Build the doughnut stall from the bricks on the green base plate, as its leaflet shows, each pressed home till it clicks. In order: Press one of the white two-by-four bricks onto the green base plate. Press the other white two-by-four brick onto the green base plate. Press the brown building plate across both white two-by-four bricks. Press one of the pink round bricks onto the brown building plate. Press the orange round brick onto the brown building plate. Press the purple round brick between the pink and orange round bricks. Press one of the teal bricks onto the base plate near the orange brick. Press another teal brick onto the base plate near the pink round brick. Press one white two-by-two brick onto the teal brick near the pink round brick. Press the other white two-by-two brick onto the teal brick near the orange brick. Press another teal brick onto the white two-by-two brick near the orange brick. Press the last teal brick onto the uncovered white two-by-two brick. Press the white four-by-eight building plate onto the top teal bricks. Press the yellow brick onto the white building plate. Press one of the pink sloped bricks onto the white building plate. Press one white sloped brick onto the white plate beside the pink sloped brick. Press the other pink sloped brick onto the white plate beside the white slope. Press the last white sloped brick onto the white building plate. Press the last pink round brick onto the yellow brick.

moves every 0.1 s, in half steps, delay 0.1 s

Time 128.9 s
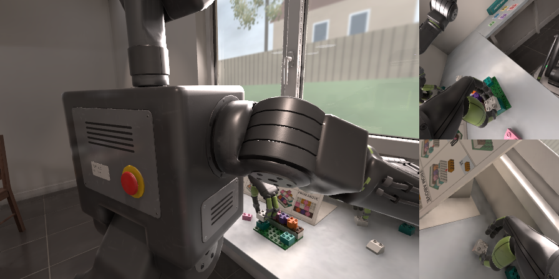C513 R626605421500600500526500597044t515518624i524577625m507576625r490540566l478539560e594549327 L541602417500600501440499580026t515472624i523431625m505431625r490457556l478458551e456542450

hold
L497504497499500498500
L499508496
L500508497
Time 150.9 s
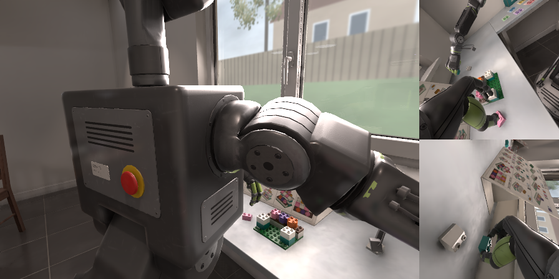C513 R624603403569565534456500590015t515524624i515564625m507544564r490541557l478541551e587554294 L527592424500600500424500565041t514481624i524425626m507426625r490460566l479461559e438535457

R392496487500510500500e442562481
R393498488499508498500r500502499e439562486
R403506488499508498500e440556491
R418516490502506499500
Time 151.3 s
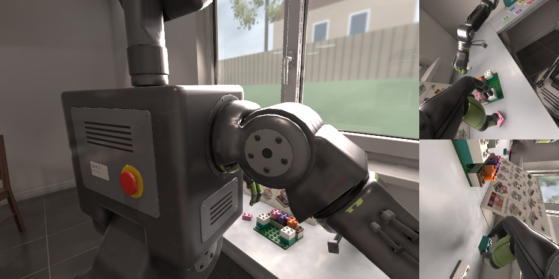C513 R601603400570565529462500593016t515524624i515564625m507545563r490542556l478542551e574567289 L527592423500600500424500565041t514481624i524425626m507426625r490460566l479461559e438535457

R445524494500504500500
R469526497
R487526498
R496522498
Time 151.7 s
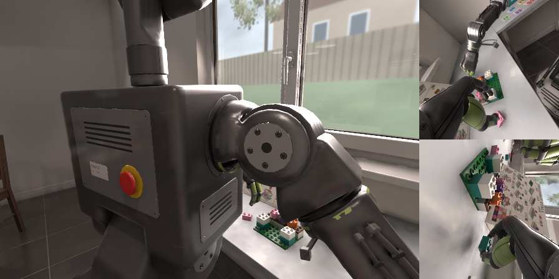C513 R589607398572565526466500594016t515524624i515564625m507545563r490543556l478542551e564575288 L527592423500600500424500565041t514481624i524425626m507426625r490460566l479461559e438535456

R497516500
R497510500
R499506498
hold
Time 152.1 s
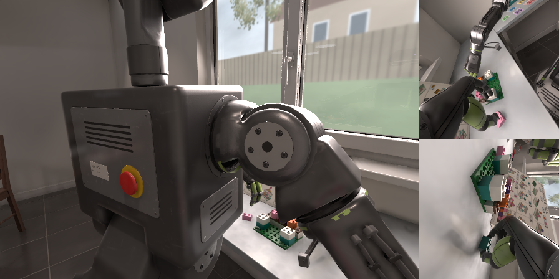C513 R588612398572565526465500594016t515524624i515564625m507545563r490543556l478542551e563577288 L527592423500600500424500565041t514481624i524425626m507426625r490460566l479461559e438535456

hold
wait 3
R500498500
hold
hold
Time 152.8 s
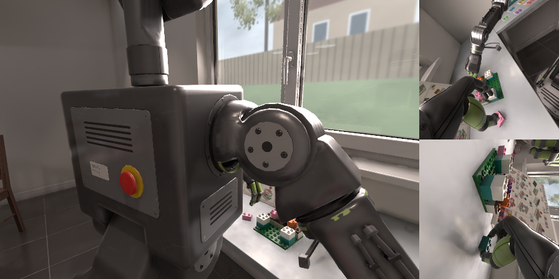C513 R589612398572565526465500594016t515524624i515565625m507545563r490543556l478542551e563576288 L527592423500600500424500565041t514481624i524425626m507426625r490460566l479461559e438535456

Rt501518495i503482494
R497496500t500508498i501492498
Rt500499500i500501500
R499492498t500498500i500503500
R499476498t500496500i500505500
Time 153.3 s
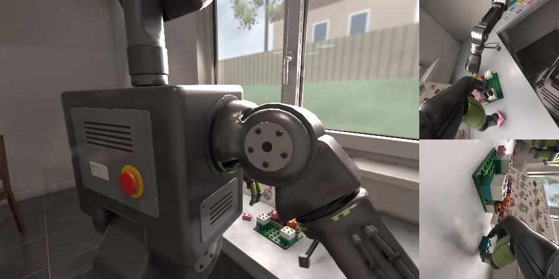C513 R589612398572565526465500594017t515523624i515565625m507545563r490543556l478542551e563576288 L527592423500600500424500565041t514481624i524425626m507426625r490460566l479461559e438535456

R497458500t500491500i500512500m500499504r500499502l500499501
R497446500t500492500m500498507r500498506l500499503
R500444500t500497500i500507500m500498508r500499504l500499503
R500454500m500500506r500497505l501498506
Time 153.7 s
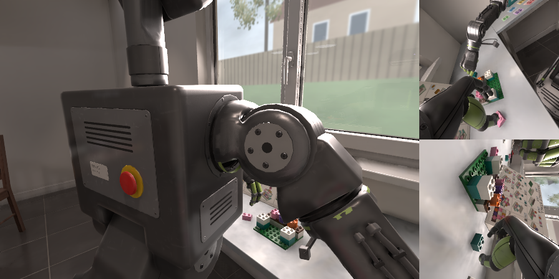C513 R588603398571565526465500594031t514514624i515577625m507543568r490541559l478541553e567573288 L527592423500600500424500565041t514481624i524425626m507426625r490460566l479461559e438535456

R499470498m500501504r500498504l500499503
R497484500m500501503l500500503
R497494500r500500502l500500502
Rr500500502l501499503
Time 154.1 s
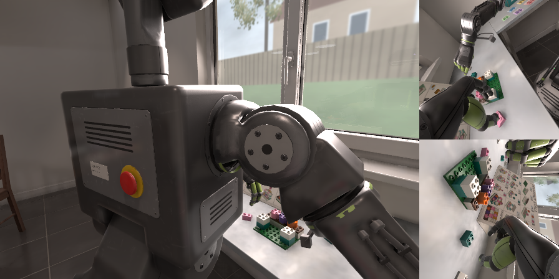C513 R589598398572565526465500594030t515516624i515578625m507544573r490539564l478540557e569572288 L527592423500600500424500565041t514481624i524425626m507426625r490460566l479461559e438535456

Rl501499502
Rr500501501
Rt500498501i501504501m499500505l500501500
Rt500489502i503513502m498505523
Rt500479500i505521500m498528544
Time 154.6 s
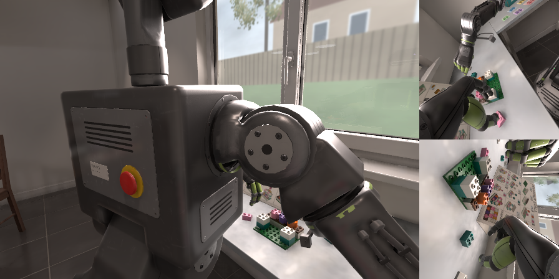C513 R588598398571565526465500594032t514515625i515580626m506544577r490540565l479539559e569572288 L527592423500600500424500565041t514481624i524425626m507426625r490460566l479461559e438535456

Rt501476498i507521498m501551544
Rt501482497m502552528r500500501l500499500
Ri503508498m500534508
Rm500519501
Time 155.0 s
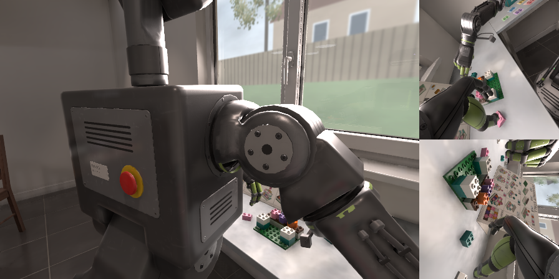C513 R588598398571565526465500594093t515490623i522603625m506593625r490540566l478539559e569572288 L527592423500600500424500565041t514481624i524425626m507426625r490460566l479461559e438535456

Rm500510500
Rl501500500
hold
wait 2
R500498500498500507500t500511502i500492502m500494500 L495484507500494500500t501502501i500498500m500498500
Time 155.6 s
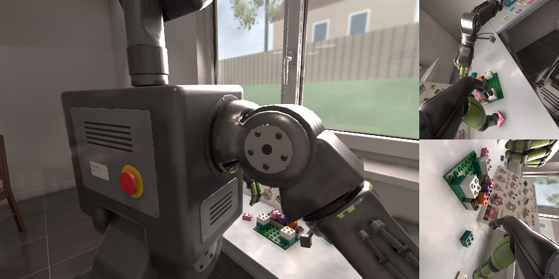C513 R588598398571565526465500594096t515488623i523606624m506606625r490540566l479539559e569572288 L527592423500600500424500565041t514481624i524425626m507426625r490460566l479461559e438535456

R502498499496500514500t499517501i500484501m500488500 L493470516500486500500
R504500499492502522500m500488500 L490470532500476500500t500501500
R503502500488502529500t500511500i501490500m500488500 L488480544500470500500e468480506
R503504500487500534500t500513500i501489500m500488500 L484490553500464500500e467482504
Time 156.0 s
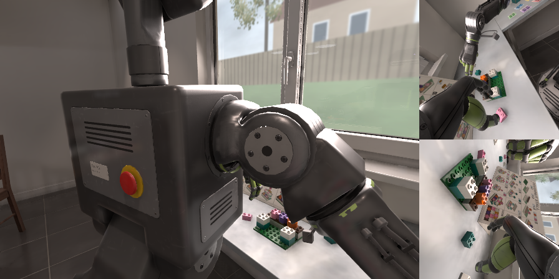C513 R589599398563574523466500594074t515504624i523590625m506595625r490540566l479539559e574569291 L526587428500600500416500554044t515483625i524424626m507424626r490460566l479461559e433532458

R504504499489500536500t500508500i500488500m500488500 L483498554500462500500
R506504500489500536500t500506500i500489500m500488500 L483502554500460500500
R506506500487500534500t500504500i500495500m500495500 L483504554500460500500
R506508500486500536500i500497500m500495500 L483506554501462502500
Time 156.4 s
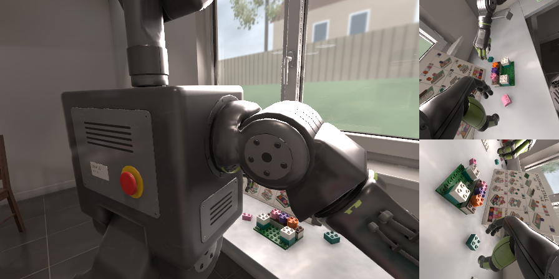C513 R589601398541590515466500594051t515513624i524578626m506580625r490540566l479539559e580564294 L523587441500600500404500528044t515483624i524424626m507424626r490460566l479461559e425530458

R506508498486500536500t500503500i500499500m500497500 L484506555501462502500
R506508498489502536500t500501500i500498500m500498500 L486506554502460499500
R504508499489502536500t501508499i500495499m500495499r500500498l500500499 L486506554502460499500
R503506500491500529500t500501500i500501500m500499500r500500499l500501500 L484506553500462500500
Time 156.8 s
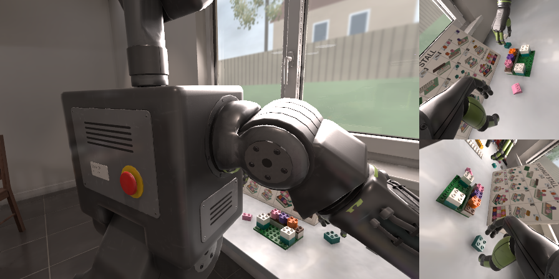C513 R590604397515599506466500594045t515516624i524576626m506577625r490540566l479539559e583562299 L520589453500600500400500498044t515483624i524424626m507424626r490460566l479461559e420530457

R501504502492500522500i500502500l500500501 L483506554500462500500
R500502500496500514500r500500501l500500501 L483508554502460499500e489496499
R499502498497500505500m500501500 L484506555502460499500e494498500
L484504555501462502500
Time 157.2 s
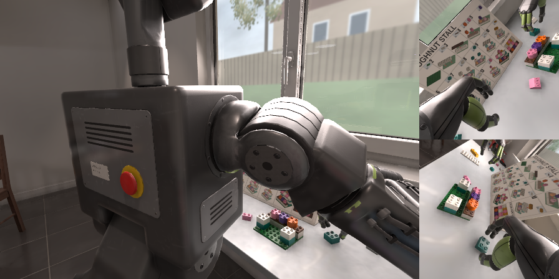C513 R590605397501600501466500594043t515518624i524576625m506576625r490540566l479539560e584563302 L517591463500600500404500473044t515483624i524424626m507424626r490460566l479461559e418530457

R499498498500500500500 L484506553501462502500
L484508553500462500500
L484508553500460500500
L484506555502460499500
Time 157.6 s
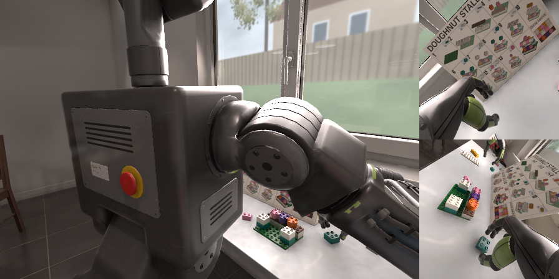C513 R590605397500600500466500594044t515517624i524577625m506576625r490540566l479539560e584563303 L514592475500600500416500446044t515483624i524424626m507424626r490460566l479461559e418532457

L486506554502462499500
L484506553500462500500
L484506553501462502500
L484506553501460502500
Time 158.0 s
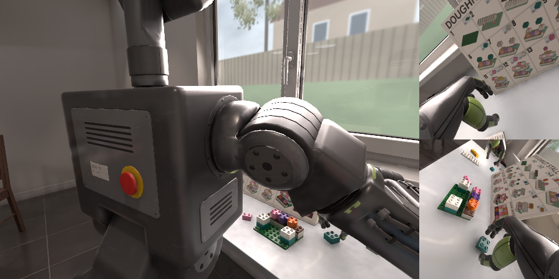C513 R590605397500600500466500594044t515517624i524577625m506576625r490540566l479539560e584563303 L511594487500600500435500424044t515483624i524424626m507424626r490460566l479461559e419534456

L484506553500460500500
L486506554502462499500e525500502
L484508555503462500500
L486508554501462502500
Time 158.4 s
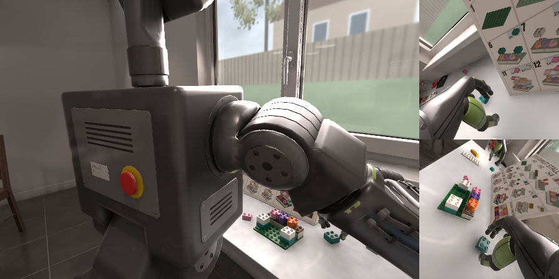C513 R590605397501600500466500594044t515517624i524577625m506576625r490540566l479539560e584563303 L507596501500600500464500407044t515483624i524424626m507424626r490460566l479461559e426535457

L484512553500460500500
L484514553502460499500
L483518551503462500500
L487522543501470502500
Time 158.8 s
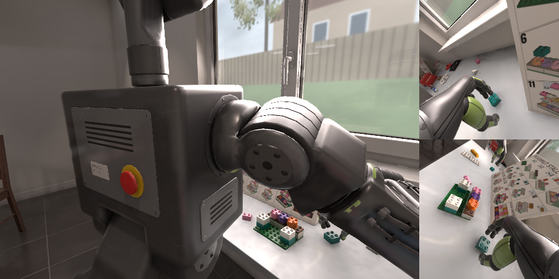C513 R590605397500600500466500594044t515517624i524577625m506576625r490540566l479539560e584563303 L504599513500600500493500400044t515483624i524424626m507424626r490460566l479461559e434537456

L490526532500478500500
L493520516500488500500
L497512505
L497504500502498499500
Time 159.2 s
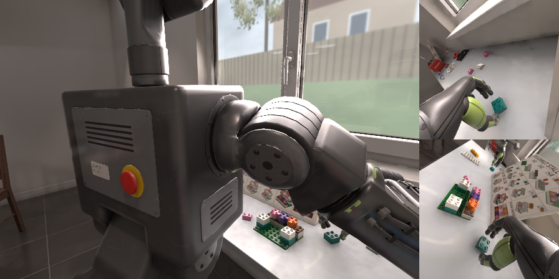C513 R590605397500600500466500594044t515517624i524577625m506576625r490540566l479539560e584563302 L502604519500600499507499400044t515483624i524424626m507424626r490460566l479461559e439539455

L499500498
hold
hold
hold
R499502508500506500500
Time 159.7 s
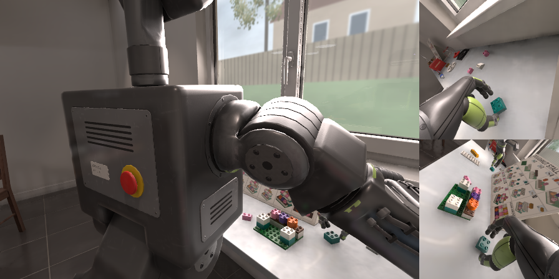C513 R590605397500600500466500594044t515517624i524577625m506576625r490540566l479539560e584563302 L502605519500600500508500400044t515483624i524424626m507424626r490460566l479461559e439540455

R502508514500512500500
R501520510500510500500
R497528503t500505500i500495500m500495500
R496522498
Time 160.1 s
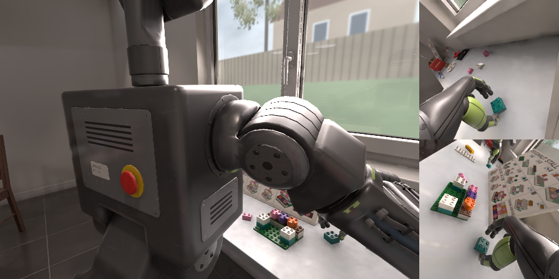C513 R591608399500600500471500596044t515517624i524577625m506576625r490540566l479539560e583564304 L502605519500600500508500400044t515483624i524424626m507424626r490460566l479461559e439540455

R499510498t500505500i500495500m500495500
Rt500504500i500495500m500495500
Rt500504500i500495500m500495500
Rt500504500i500495500m500495500
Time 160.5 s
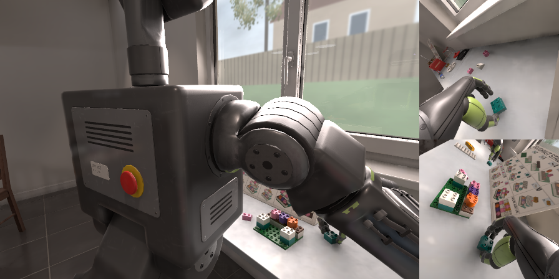C513 R590611399500600500472500596032t515523624i524570625m506569625r490540566l479539560e582565304 L503605519500600500507500400044t515483624i524424626m507424626r490460566l479461559e439540455

Rt500499500i500495500m500495500
Rt500506499i499497499m500497499
Rt501520495i499492498m500492497r500500497l500500498
Rt503532489i498488496m500488494l501500497
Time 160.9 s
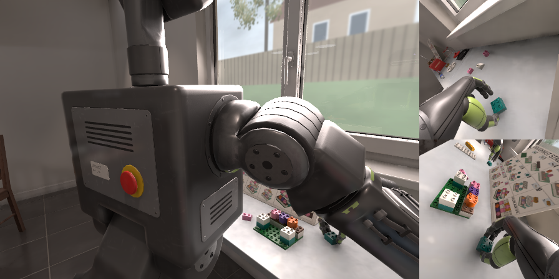C513 R590611399500600500472500596028t515523625i524566625m506566626r490540566l479539560e582565304 L502605519500600500508500400044t515483624i524424626m507424626r490460566l479461559e439540455

Rt503533488i498485495m499486494r500500497
R499496498t503533488i498483495m499484493r500500497l501501497
R497478500r500500497
R492456499500498500500r500500497l500500498
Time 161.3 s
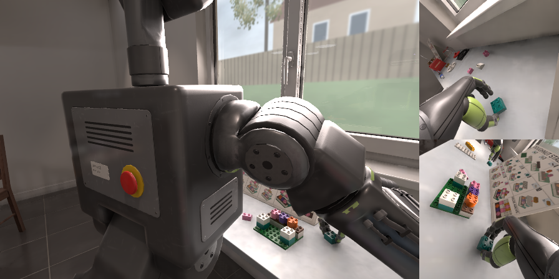C513 R590611399500600500472500596026t515526624i524566625m506566625r490540562l479540556e582565304 L502605519500600500508500400044t515483624i524424626m507424626r490460566l479461559e439540455

R467444499500490500500t504532488r500500497l500500498
R436442496500482500500
R412450496500476500500r500501497l500501498
R400460493498472501500
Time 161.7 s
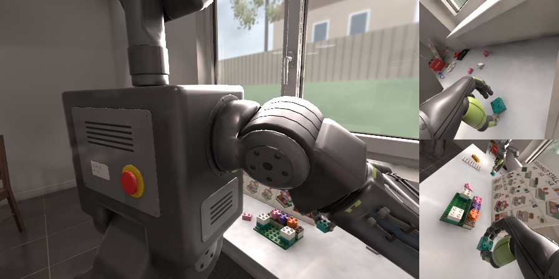C513 R581599399500600500463500593025t515526624i524566626m506566625r490540559l479540554e584563304 L503605519500600500508500400044t515483624i524424626m507424626r490460566l479461559e439540455

R395466494500470503500
R398472494501470502500r499501499l500501498
R418492496500476500500
R445512497498486501500
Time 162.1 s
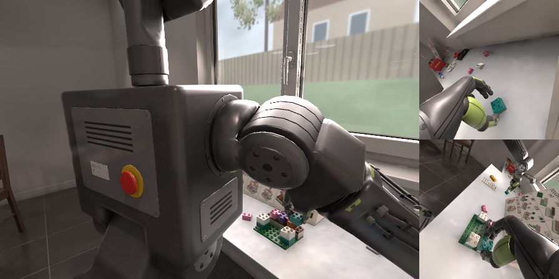C513 R558594398500600500442500582025t515526624i524566626m506566625r490541557l478541551e583565308 L502605519500600500508500400044t515483624i524424626m507424626r490460566l479461559e439540455

R472518498500492503500r500501499e487518506
R492514496
R499506498500500500500
hold
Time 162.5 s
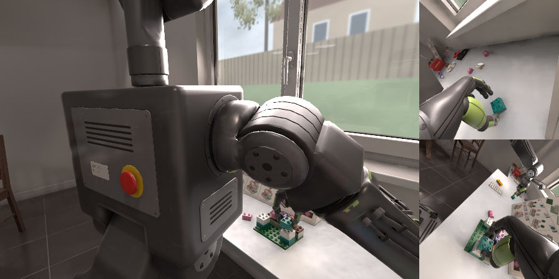C513 R554597397499600500439500579025t515526624i524566626m506566625r490542556l478541551e582567308 L502605519500600500507500400044t515483624i524424626m507424626r490460566l479461559e439540455

hold
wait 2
R502504499500502500500
R503510497
R502510496
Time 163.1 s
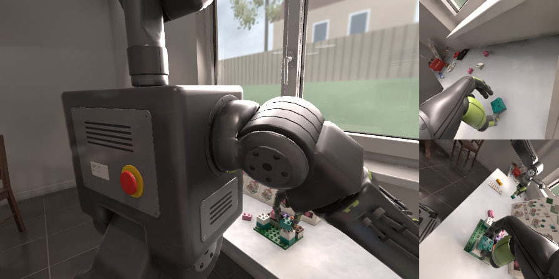C513 R555597398500600500440500580025t515526624i524566626m506566625r490542556l478541551e581567308 L502605519500600500507500400044t515483624i524424626m507424626r490460566l479461559e439540455

R499508498
R497504503
R495500504
R496500498
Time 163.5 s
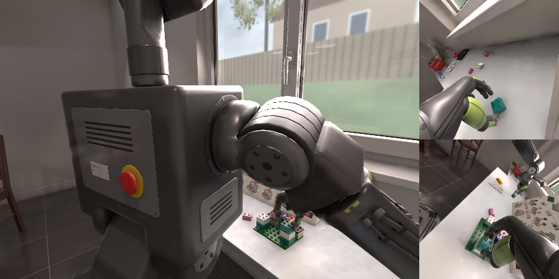C513 R555599398499600500440500580025t515526624i524566626m506566625r490542556l478541551e581568308 L502605519500600500508500400044t515483624i524424626m507424626r490460566l479461559e439540455

R495500491
R502500490
R508500494
R507500502
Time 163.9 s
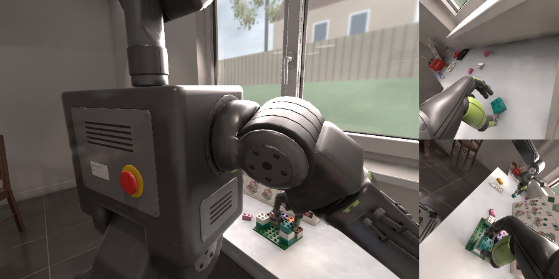C513 R555599397500600500440500580025t515526624i524566626m506566625r490542556l478541551e581567307 L502605519500600500508500400044t515483624i524424626m507424626r490460566l479461559e439540455

R504500507
R498506504t505532487r500501500
R495514497
R495516494497500500500
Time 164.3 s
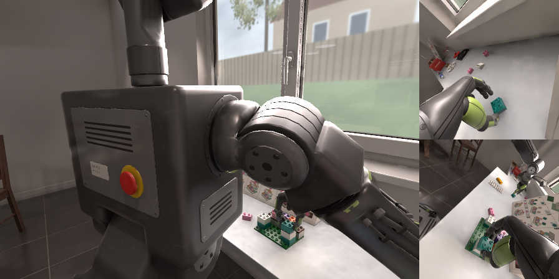C513 R556599398499600500440500580025t515526624i524566626m506566625r490542556l478541551e581567308 L502605519500600500508500400044t515483624i524424626m507424626r490460566l479461559e439540455

R496514495
L499498498
hold
hold
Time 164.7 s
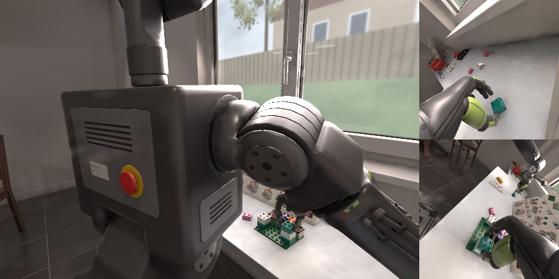C513 R555600398500600499440500580025t515526624i524566625m506566625r490543556l478541551e581568308 L502605519500600500507500400044t515483624i524424626m507424626r490460566l479461559e439540455

R496514493t506536486i497482493m499483493
R498516494t506539484i497480493m499482493
R498518494t507540483m499481492
Ri498480493
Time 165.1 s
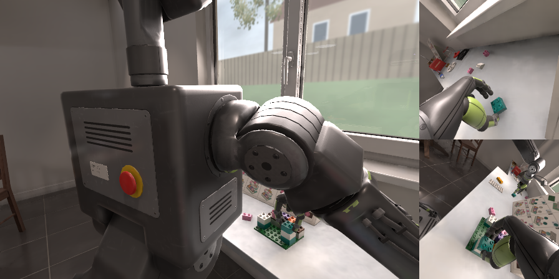C513 R555600398500600500440500580025t515525624i523565625m506566625r490543556l478541551e581568307 L502605519500600500508500400044t515483624i524424626m507424626r490460566l479461559e439540455

Rt505540483
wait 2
R499508496499500498500t502521494i498490497m500490497 L504508499
R499502498502500499500t501500500i500499500m500499500 L507518499
R499500498t500498500i500502500m500502500 L504522499501498502500
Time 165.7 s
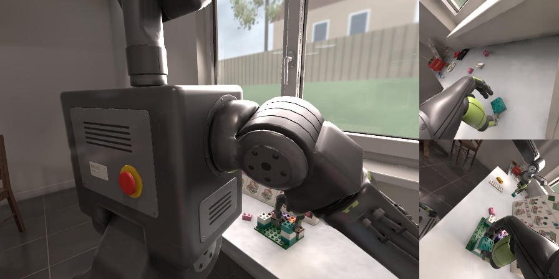C513 R555600398500600500440500580026t515525624i524566625m506566625r490543556l478541551e581568307 L503607519500600500508500400044t515483624i524424626m507424626r490460566l479461559e441541454

R500496497t500497500i500504500m500504500 L502520499t500495500i500506500m500506500
R500482497t500494500i500508500m500508500r500499502l500499501 L499514498500500500500
R499470498i500508500m500508500r500498504l501497503 L499506498t500495500i500506500
R497470500t500497500i500505500m500505500r500499503l501498505 L499500498t500496500i500506500m500506500
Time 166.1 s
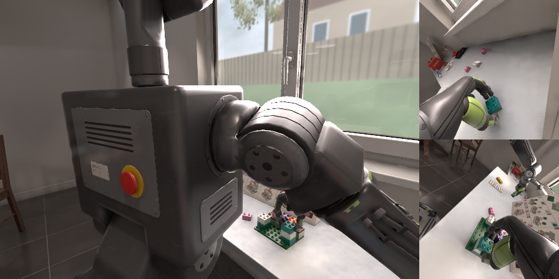C513 R556599398500600500440500580034t515521624i524570625m506570625r490543557l478541551e581567307 L503611519499600500508500400037t515479624i524428626m507428626r490460566l479461559e442543454

R497478500i500501500m500501500r500499506 Lt500496500i500506500m500506500
R499488498t500501500r500499505l500500502 L499498498i500506500m500506500
R499494498r500499505l500501503 Lt500499500i500502499m500501499
Rt500501500r500500502l500500503 Lt501487497i499506498m499506497r500500498l500500499
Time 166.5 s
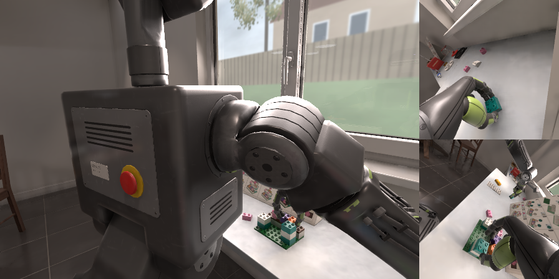C513 R555595398500600500440500580041t515518624i524574625m506575625r490541563l479539556e582566308 L503611519500600500508500400029t515477625i524433626m507433626r490460566l479461559e443543454

Rr500500502 Lt502474492i498511496m499511495r500500497l501500497
Lt504467488i497516495m499515494
Rl500500501 Lr500500497
R499496498 L499496498i498517495m500516494r500500497l501500497
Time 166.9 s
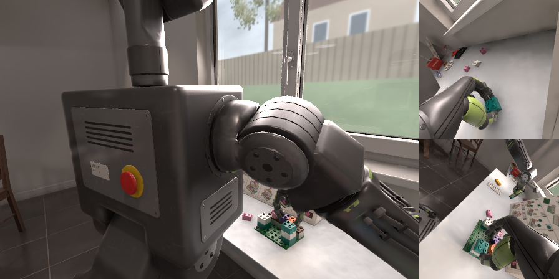C513 R555594398500600500440500580040t515519624i524574625m506574625r490540566l479539559e582566308 L503611519500600500508500400026t515475624i523434625m506434625r490460563l479461557e443543454

R499482496 L499478496t503469489
R499466490500498500500 L499458493500504500500r500500497e485476510
R501460467500494500500 L508450478500516500500r500500497l500500498
R502464443500492500500 L512454458500528500500
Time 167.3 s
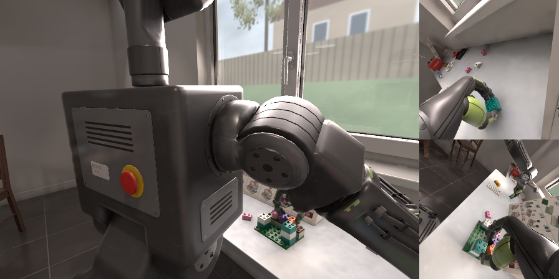C513 R556590396500600500439500580040t515519624i524574625m506574625r490540566l478539559e584563307 L504605518500600500505500400026t515475624i524434626m507434625r490460560l480461554e439539455

R502472422500488500500 L516460447500536500500
R503480416500488500500 L517466446500538500500r500499498l500499499
R503498432500490500500e500460432 L519472445500540500500
R502516453498492501500 L519478445500540500500
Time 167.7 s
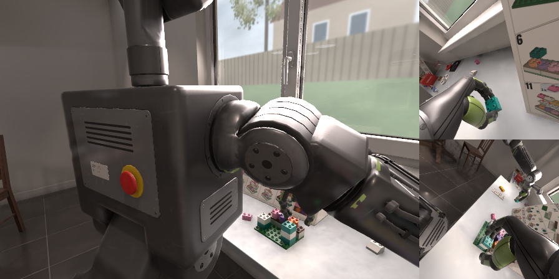C513 R556585380500600501433500575040t515519624i524574625m506574625r490540566l478539559e586553290 L508598507499600501479501402026t515475624i524434626m507434625r491460558l479460552e430536457

R501522476 L520482446497538500500r499499499l500499499
R501518492 L519482448497538500500e481484503
L517482446500540500500
L517482446500540500500r500498499l500499499
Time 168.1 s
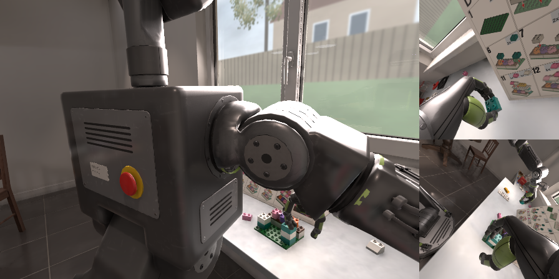C513 R557589376500600500431500573040t515519624i524574625m506574625r490540566l478539559e585552287 L512594497499600500454500411026t515475624i524434626m507434625r490459557l479459552e426534457

L517484443499538498500
L519484445499538498500
L519486445500538500500
L517488446500538500500
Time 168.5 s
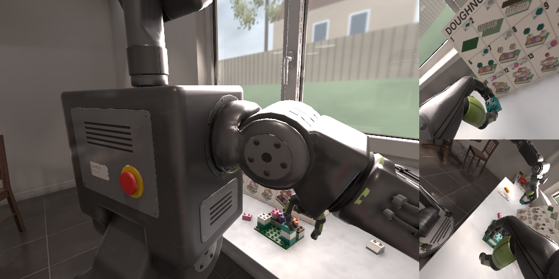C513 R557589376500600500431500573040t515519624i524574625m506574625r490540566l478539559e585552287 L516591485500600501430500428026t515475624i524435626m507434625r490457556l478458551e423533457

L517490446497540500500
L517488446497540500500
L519490445500538500500
L519492445500538500500e510492502
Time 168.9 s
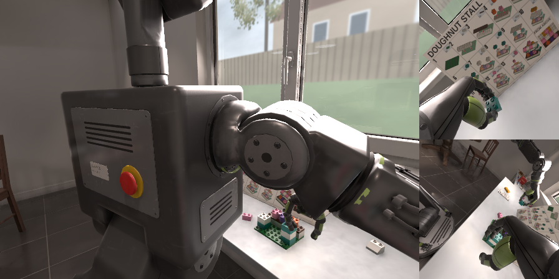C513 R557589376500600500431500573040t515519624i524574625m506574625r490540566l478539559e585552287 L520589473499600500412500452026t515475624i524435626m507434625r490457556l478458551e423532457

L519492445499538498500e513492502
L517492446499538498500e515492503
L516494445500540500500t504468488m498516493
R497498500 L519494445500540500500
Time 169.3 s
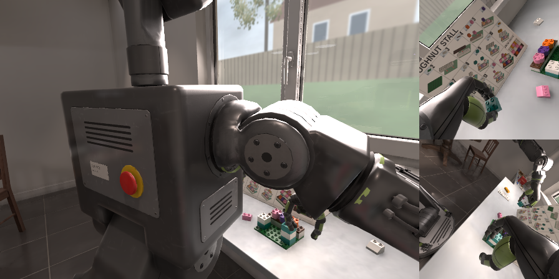C513 R557589376500600500431500573040t515519624i524574625m506574625r490540566l478539559e585552287 L525588460500600501402500483026t515475624i524435626m507434625r490457556l478458551e426530458

L519496445500538500500
L517498446500538500500
L517498446497538500500
L519500445497540500500
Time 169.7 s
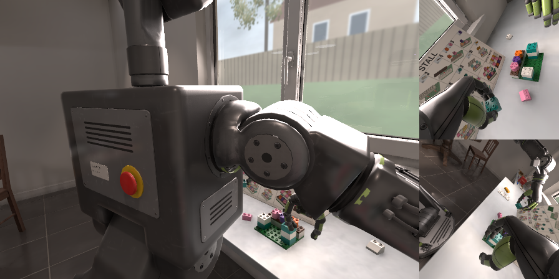C513 R557589376500600500431500573040t515519624i524574625m506574625r490540566l478539559e585552287 L529587450500600501400500508026t515475624i524434626m506434625r490457556l478458551e430530458

L517502446500540500500
L517502446500538500500
L517502446500538500500
L517504446500538500500
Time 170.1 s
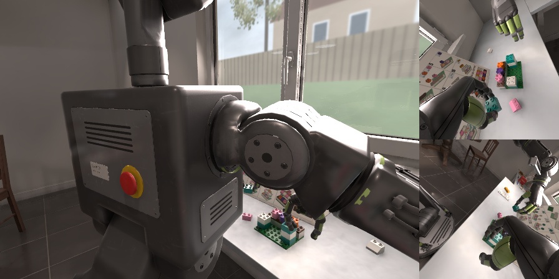C513 R557589376500600500431500573040t515519624i524574625m506574625r490540566l478539559e585552287 L534588436500600500409500540026t515475624i524434626m506434625r490457556l478458551e440533457

L517508443499538498500
L516510445499538498500
L517514446500540500500e547510487
L517518449500538500500
